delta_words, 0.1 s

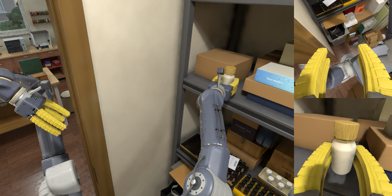R 389 392 813, 61 0 79, 79 0 -61, 48. L -309 427 537, 67 74 8, 22 -9 -97, 69. Camera 2038, -1 51 86, 100 1 0

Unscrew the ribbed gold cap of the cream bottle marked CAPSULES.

R right 0 close 10 L right 0 tipaway 0 close 1
